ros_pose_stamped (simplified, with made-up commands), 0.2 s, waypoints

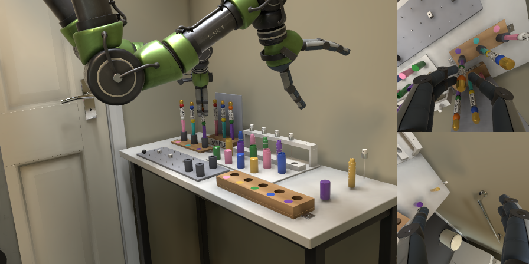R 578 -349 300, 78 -24 -58, 47 -39 79, 126, tips 0 -75 146, 12 74 147, -12 74 147. L 654 226 142, 0 0 -100, 57 82 0, 17, tips 0 18 146, 12 -17 146, -12 -17 147. Base. Camera -174 -952 416, 55 80 -24, 81 -58 -7
right_pose: {position: {x: 0.5783, y: -0.3486, z: 0.2997}, orientation: {x: 0.771, y: 0.440, z: 0.317, w: 0.334}}
right_gripper: {position: 0.1261}
right_thumb: {thumb_x: 0.0000, thumb_y: -0.0749, thumb_z: 0.1456}
right_index: {index_x: 0.0115, index_y: 0.0737, index_z: 0.1467}
right_middle: {middle_x: -0.0115, middle_y: 0.0737, middle_z: 0.1467}
left_pose: {position: {x: 0.6542, y: 0.2257, z: 0.1425}, orientation: {x: 0.301, y: 0.954, z: -0.001, w: 0.001}}
left_gripper: {position: 0.0175}
left_thumb: {thumb_x: 0.0000, thumb_y: 0.0180, thumb_z: 0.1457}
left_index: {index_x: 0.0115, index_y: -0.0166, index_z: 0.1464}
left_middle: {middle_x: -0.0115, middle_y: -0.0165, middle_z: 0.1470}
base: {forward: 0.0000, left: 0.0000, turn_left: 0.000}

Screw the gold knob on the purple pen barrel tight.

right_pose: {position: {x: 0.5784, y: -0.3486, z: 0.2996}, orientation: {x: 0.771, y: 0.440, z: 0.317, w: 0.334}}
right_index: {index_x: 0.0115, index_y: 0.0736, index_z: 0.1468}
right_middle: {middle_x: -0.0115, middle_y: 0.0736, middle_z: 0.1468}
left_pose: {position: {x: 0.6540, y: 0.2259, z: 0.1467}, orientation: {x: 0.301, y: 0.954, z: -0.001, w: 0.001}}
left_gripper: {position: 0.0178}
left_thumb: {thumb_x: 0.0000, thumb_y: 0.0182, thumb_z: 0.1457}
left_index: {index_x: 0.0115, index_y: -0.0172, index_z: 0.1464}
left_middle: {middle_x: -0.0115, middle_y: -0.0160, middle_z: 0.1470}
base: {forward: 0.0000, left: 0.0001, turn_left: 0.000}
